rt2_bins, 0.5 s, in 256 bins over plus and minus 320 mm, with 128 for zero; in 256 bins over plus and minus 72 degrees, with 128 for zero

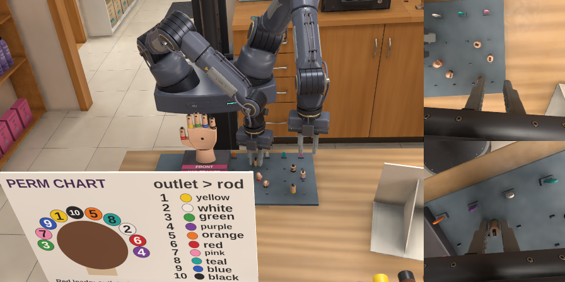R 439 126 829, 0 0 -100, 35 94 0, 20. L 539 275 942, -1 0 -100, 26 97 0, 28. Camera 1580 64 1737, -81 -5 -58, 0 100 -9

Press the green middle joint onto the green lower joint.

0 128 128 135 128 128 128 254 128 128 128 128 128 128 189
